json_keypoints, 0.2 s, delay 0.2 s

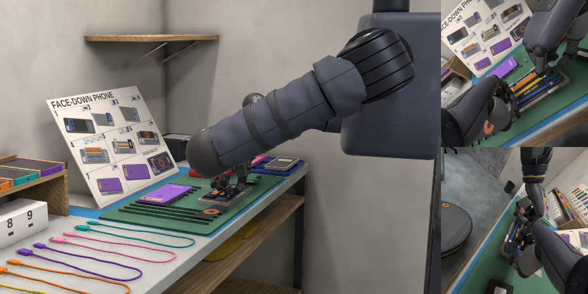R 406 -258 890, 1 7 -100, 14 99 7, 0, tips 17 40 106, 20 51 108, 7 44 68, -10 42 60, -22 40 55. L 421 -138 877, 3 -6 -100, -98 19 -4, 0, tips 17 -39 106, 19 -53 108, 6 -44 69, -10 -42 62, -21 -40 56. Base. Camera 54 1215 1291, 27 -94 -20, -96 -27 0
{"right": {"points": [404.9, -266.8, 1009.5, 404.8, -268.1, 889.1, 407.5, -248.3, 890.6], "thumb": [17.3, 39.6, 105.8], "index": [19.7, 51.3, 107.6], "middle": [6.7, 43.8, 68.2], "ring": [-9.9, 41.7, 60.3], "little": [-21.7, 40.2, 54.9]}, "left": {"points": [416.8, -130.6, 996.6, 410.7, -136.3, 876.5, 430.3, -140.1, 877.4], "thumb": [17.3, -38.7, 105.8], "index": [18.9, -53.3, 107.5], "middle": [6.3, -44.0, 68.7], "ring": [-9.6, -41.6, 61.7], "little": [-21.1, -40.5, 55.8]}, "base": [0.0, 0.0, 0.000]}

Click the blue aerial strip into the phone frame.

{"right": {"points": [404.9, -266.8, 1009.5, 404.8, -268.1, 889.1, 407.6, -248.3, 890.6], "thumb": [17.3, 41.0, 105.1], "index": [19.9, 49.7, 106.7], "middle": [6.7, 43.8, 67.5], "ring": [-10.0, 41.7, 60.3], "little": [-20.9, 40.2, 54.1]}, "left": {"points": [416.7, -130.6, 996.6, 408.0, -135.8, 876.4, 432.9, -140.7, 877.5], "thumb": [17.3, -33.0, 106.8], "index": [18.1, -61.3, 107.6], "middle": [6.2, -44.7, 73.1], "ring": [-9.6, -40.7, 65.5], "little": [-21.2, -39.2, 59.7]}}
